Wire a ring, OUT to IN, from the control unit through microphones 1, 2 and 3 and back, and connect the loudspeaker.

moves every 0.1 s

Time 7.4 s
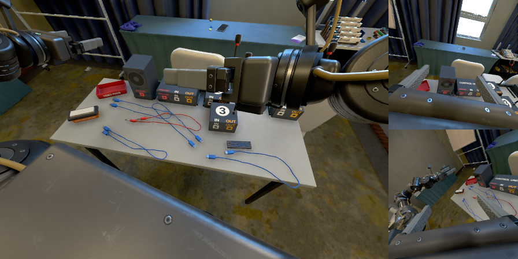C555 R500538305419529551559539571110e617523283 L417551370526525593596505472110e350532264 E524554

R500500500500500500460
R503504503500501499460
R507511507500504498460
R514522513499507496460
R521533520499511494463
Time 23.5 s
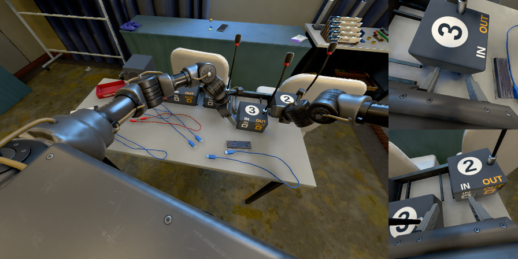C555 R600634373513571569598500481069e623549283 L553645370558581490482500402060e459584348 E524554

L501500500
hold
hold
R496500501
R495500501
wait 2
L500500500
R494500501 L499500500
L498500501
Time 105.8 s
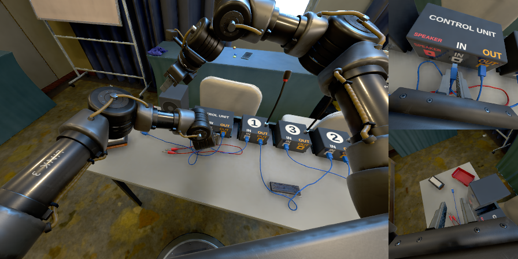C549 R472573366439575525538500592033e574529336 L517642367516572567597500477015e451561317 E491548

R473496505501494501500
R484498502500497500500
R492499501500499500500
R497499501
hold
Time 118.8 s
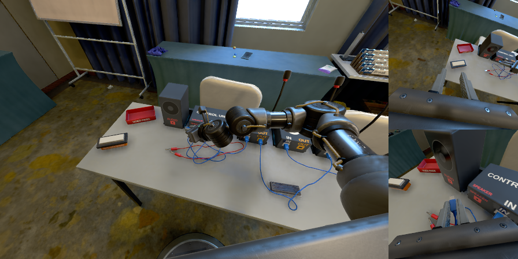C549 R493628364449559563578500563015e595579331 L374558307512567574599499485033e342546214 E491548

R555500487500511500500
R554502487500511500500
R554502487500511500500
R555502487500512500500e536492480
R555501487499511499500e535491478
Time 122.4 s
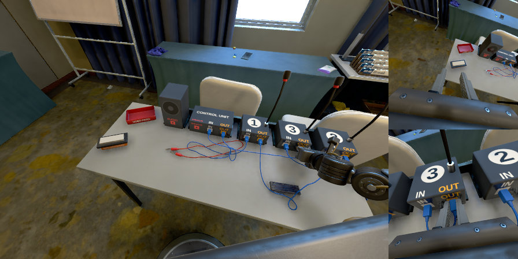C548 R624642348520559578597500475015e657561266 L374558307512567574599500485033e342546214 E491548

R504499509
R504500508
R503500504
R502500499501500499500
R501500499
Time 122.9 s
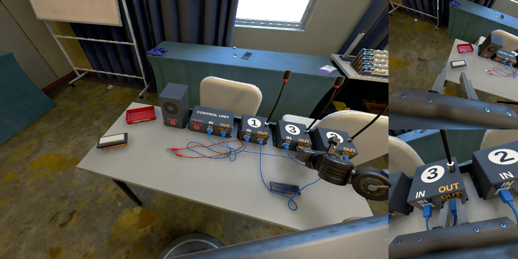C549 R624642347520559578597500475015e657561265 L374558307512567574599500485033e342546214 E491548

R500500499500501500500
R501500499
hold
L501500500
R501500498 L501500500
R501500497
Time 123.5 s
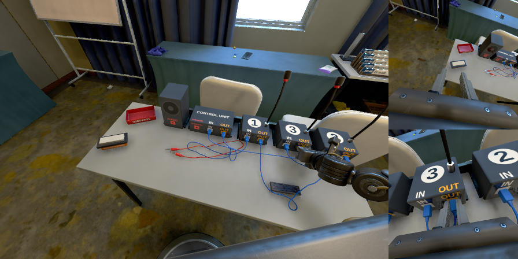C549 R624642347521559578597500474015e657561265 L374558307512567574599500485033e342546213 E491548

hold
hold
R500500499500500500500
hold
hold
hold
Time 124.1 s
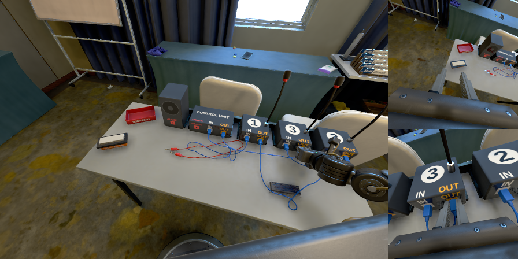C549 R624642347520559578597501475015e657561265 L374558307512567574599500485033e342546214 E491548

R500500500
hold
hold
hold
R500500500500500500515
hold
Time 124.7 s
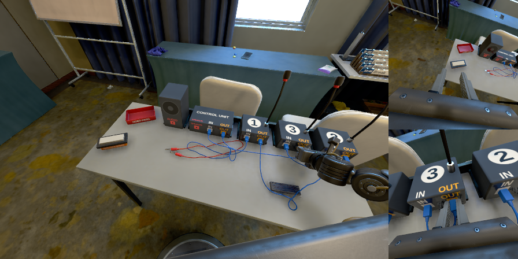C549 R624642348520559578597501474021e657561265 L374558307512567574599500485033e342546214 E491548

hold
hold
hold
R499496495
R497491488499499500500
R493487483499497499503
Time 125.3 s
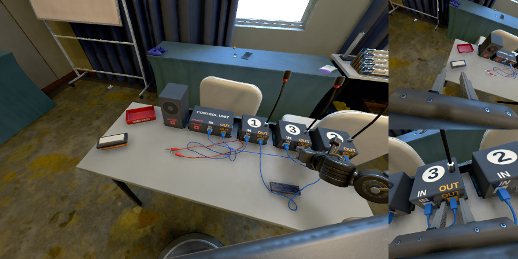C549 R623641346520559578597501475030e657559265 L374558307512567574599500485033e342546213 E491548

R486484481499495499500
R475487486499491500500
R462495495498487499500
R452499501498484499500
R445501503497483499500
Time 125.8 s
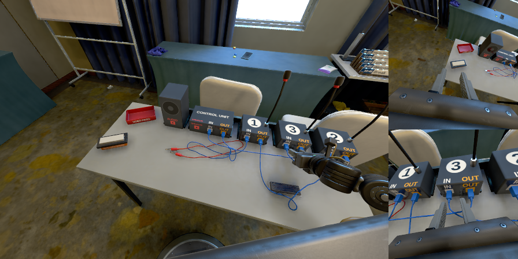C549 R607636340506561579600498494033e657558265 L374558307512567574599500485033e342546214 E491548

R443501503497482499500
R443501503497481498500
R442501502497481499500
R443502502497482499500
R443502502497481499500
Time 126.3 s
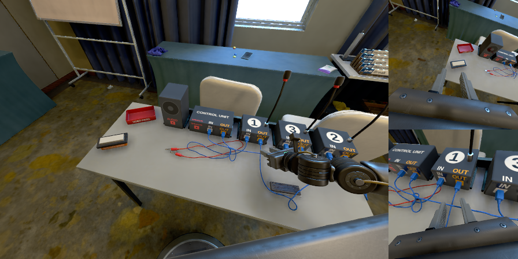C549 R575636341482566573596496528033e653574272 L374558307511567574599500485033e342546214 E491548

R444501501497481499500
R443501501497481498500e475523542
R443502501497481498500e470519547
R444502501496482498500
R444502500496482498500
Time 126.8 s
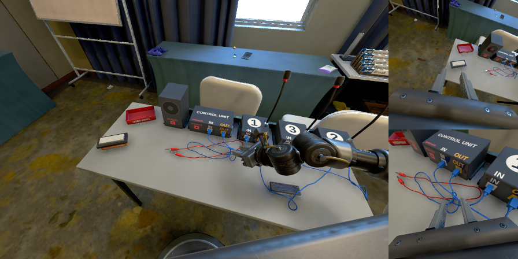C549 R544637341460570559580495560033e638587294 L374558307511567574599500485033e342546214 E491548

R445501500497481498500
R445502500497481499500
R445502500497482499500
R445501500497482498500
R446500500497482498500
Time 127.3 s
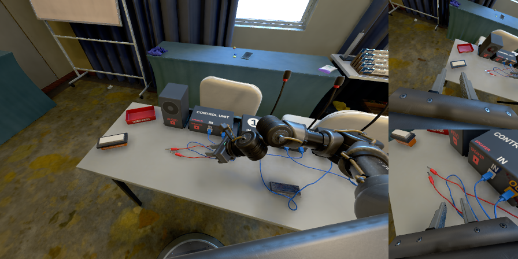C549 R514638342445574539555497584033e615593315 L374558307511567574599500485033e342546214 E491548

R449501500497483499500
R458501499497485499500
R469500499498489499500
R479499499499493500500
R488500500500496500500
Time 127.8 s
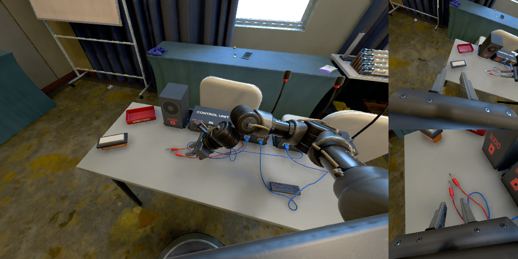C549 R493638341439577521533500594033e597593324 L374558307511567574599500485033e342546214 E491548

R495500500
hold
hold
R500500501
R494505502
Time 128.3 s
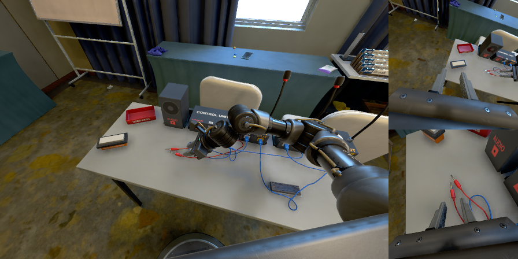C549 R492638341439577521532500595033e595593325 L374558307512567574599500485033e342546214 E491548

R487510504
R481516505
R478519506
R482520505
R487517504
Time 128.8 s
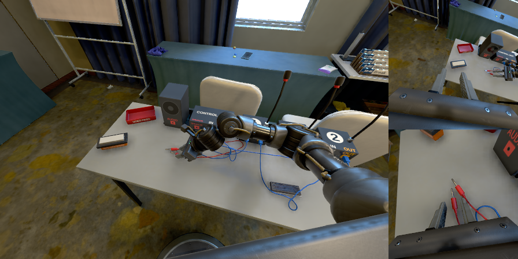C549 R483647344439577520532500595033e587599324 L374558307512567574599500485033e342546214 E491548

R493512503
R497507501
R499503500
hold
R500500500
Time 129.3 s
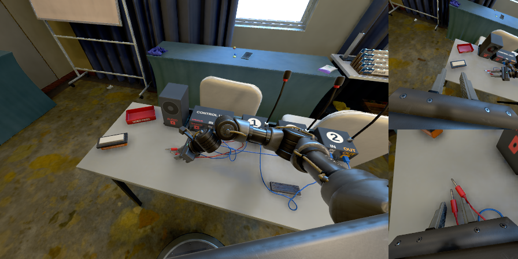C549 R480651345439577521532500595033e585602323 L374558307512567574599500485033e342546214 E491548

R500499500500500500467
hold
R500500500
hold
hold
hold
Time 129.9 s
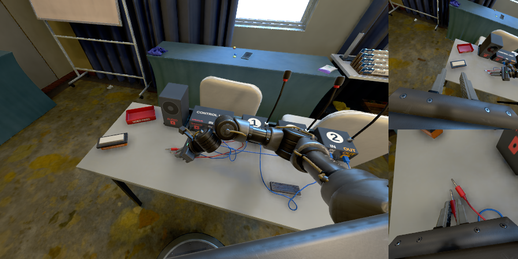C549 R480651345439577521532500595012e585602324 L374558307512567574599500485033e342546214 E491548

R501493500500501500500
R501484501500503500500
R501475502500507500500
R502471503500511500500
R504478506500514500500
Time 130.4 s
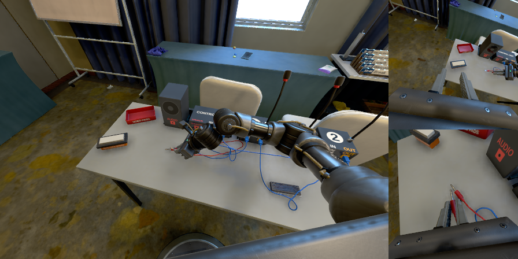C549 R481643345441576525539500592012e583597327 L374558307512567574599500485033e342546214 E491548

R505489507500516500500
R506496507500517500500
R508499508500518500500
R508500508500518500500e487493505
R508500508500518500500e485487508
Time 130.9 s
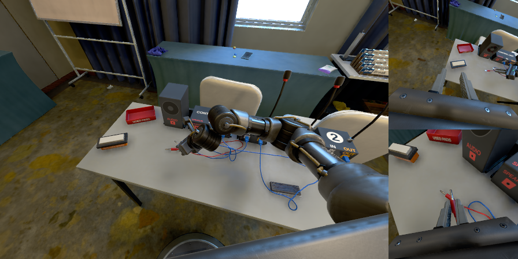C549 R485638350453576544568500573012e579594329 L374558307511567574599500485033e342546214 E491548

R508500508500518500500e482480511
R508500508500518500500e478475512
R508500508499518500500e475476511
R509500507499519499500e471474512
R508500507500519499500e466463513
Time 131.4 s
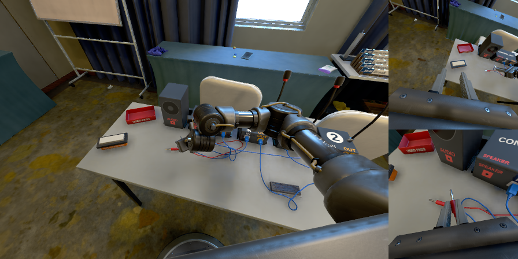C549 R489638354470577557589500547012e567582335 L374558307511567574599500485033e342546214 E491548

R508500507500518500500e465450512
R509500507500518500500e463449508
R510500507499519499500e461455503
R510499507499519500500e463462498
R509499506500519500500e464470495 L500500500
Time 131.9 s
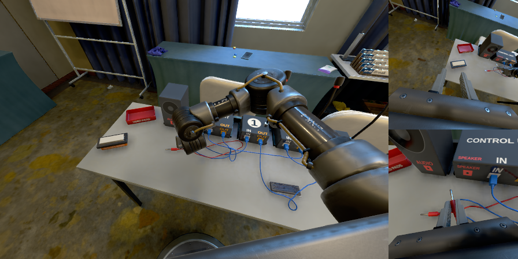C549 R494638358491577564599500514012e548558338 L374558307511567574599500485033e342546214 E491548

R509500506500518500500e469477493
R509500507500518500500e473482493
R509503511500516500500e479487494
R509506515500513500500e487493496
R508508517499509500500e492495498
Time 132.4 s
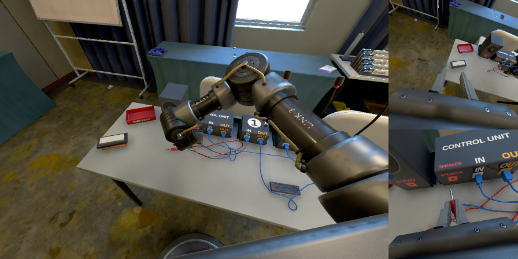C549 R498639363509576564599500486012e535549335 L374558308512567574599500485033e342546214 E491548

R507508517499505500500e495495499
R504505513500503500500e497497499
R502503507
hold
hold
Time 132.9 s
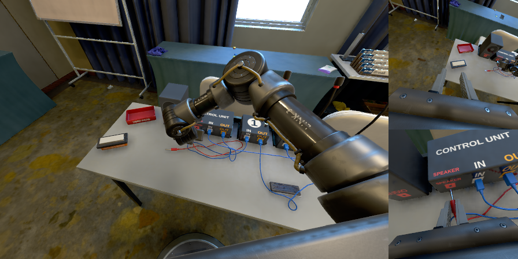C549 R501643369515577563597500478012e534549335 L374558308512567574599500485033e342546214 E491548

hold
R502500505500501500500
R503500511500503500500
R503500513
R503499513
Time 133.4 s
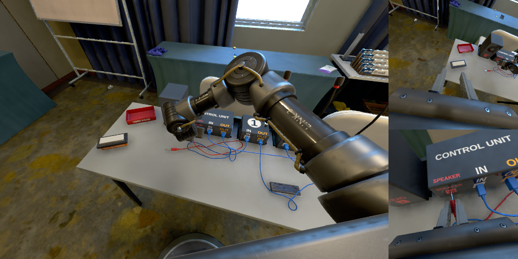C549 R502643374516577562597500475012e535549335 L374558307512567574599500485033e342546213 E491548

R503499513
R504499513
R504499513501500500500
R504499514502500500500
R504499513
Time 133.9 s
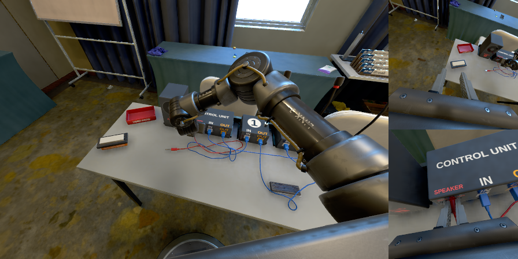C549 R503643379516577562597500475012e538549336 L374558308512567574599500485033e342546214 E491548

R503499510503500499500
hold
hold
R502499504501500500500
R501499500
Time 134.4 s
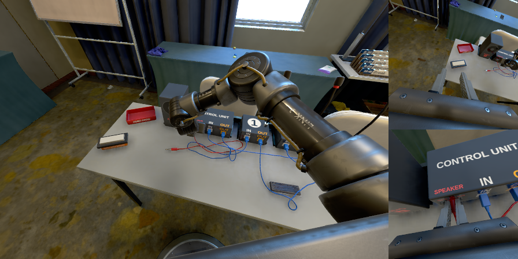C548 R503643380516577562597500475012e538549336 L374558308512567574599500485033e342546214 E491548

R501499499501500500500
R501499499
hold
hold
R501499499
R501499498500500500500
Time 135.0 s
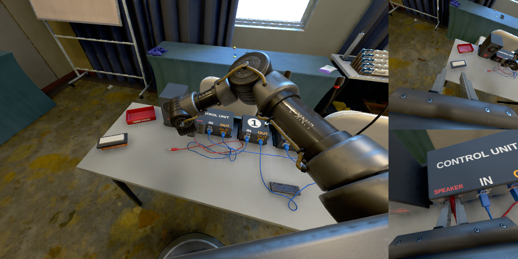C549 R503643379516576562597500475012e538549336 L374558307512567574599499485033e342546213 E491548

hold
hold
R500499499
hold
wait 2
R500500500
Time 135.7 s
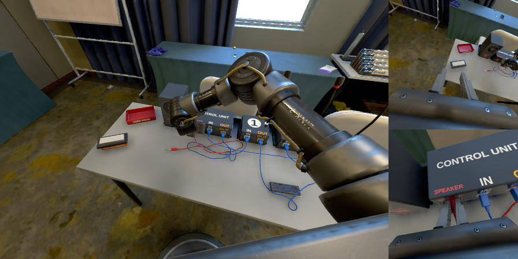C549 R503643379516577562597500475012e537549336 L374558307512567574599500485033e342546213 E491548

hold
hold
hold
R500500500500500500518
hold
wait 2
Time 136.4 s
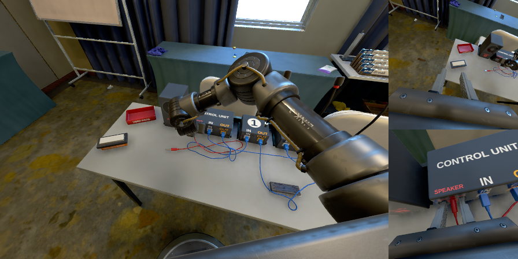C549 R503643379516577562597500475030e537550336 L374558308512567574599500485033e342546214 E491548

hold
hold
R500498498
R499492493
R498485489500498500500
R496481485500495500503
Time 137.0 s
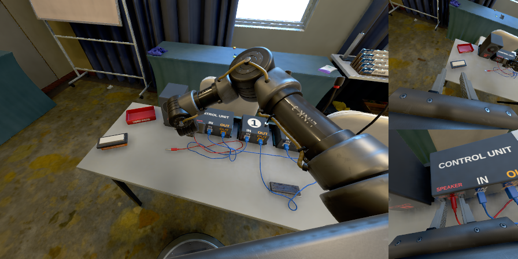C549 R502639377515576563597500477030e538547335 L374558308512567574599500485033e342546213 E491548

R494481484500492500500
R494488488500488500500
R494497492500484500500
R494501495500482500500
R494502495500481500500
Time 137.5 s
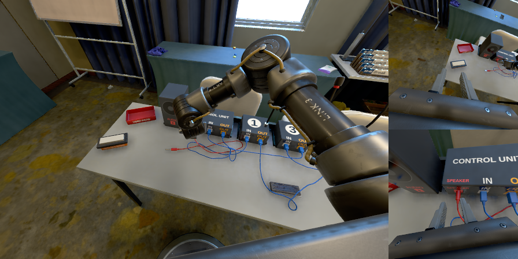C549 R498634370497576565600500505033e544541337 L374558308512567574599499485033e342546213 E491548

R494502494500481500500
R494501494501481501500e526495503
R494501494501481501500e527497503
R494501494500481500500e533507504
R494502494500481500500e537514504
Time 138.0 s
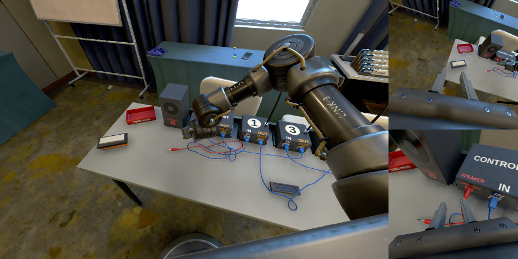C549 R495635367475576560592499539033e558541339 L374558308512567574599499485033e342546214 E491548

R494502494500481501500
R494502493500480501500
R494502492500480500500
R494502492500481500500
R494502492500481501500e527514498
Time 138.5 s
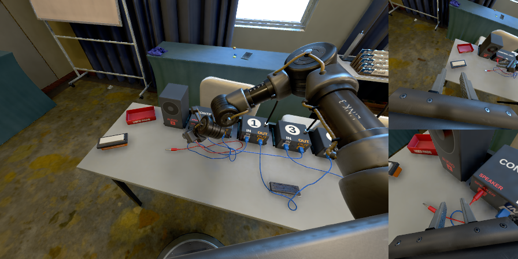C549 R492636363455576548572500569033e573545339 L374558308512567574599499485033e342546214 E491548

R495501492500480501500e527516498
R496501492500480501500
R495501492500481501500
R494502491500481500500
R494502491500481500500
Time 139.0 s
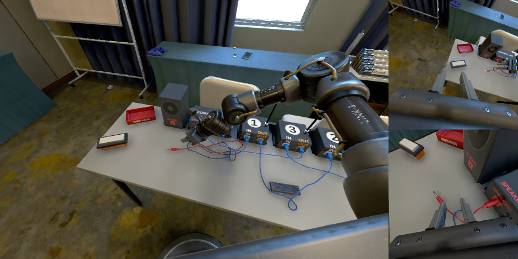C549 R489637359441575530546500589033e583550338 L374558308511567574599500485033e342546214 E491548

R495502492500481501500
R496501492500481501500
R497501492500481500500
R496501491500482500500
R496502492500484500500e500507501
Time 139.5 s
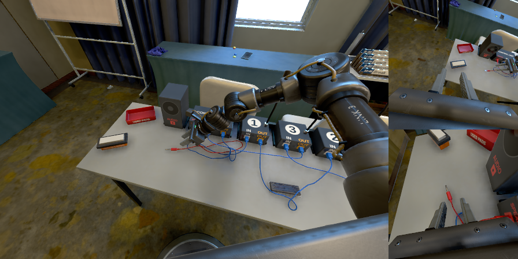C549 R486638354434575506509500600033e584550338 L374558308512567574599500485033e342546214 E491548

R498502494500487500500
R499501496500490501500
R499500497500494500500
R500500498500497500500
hold
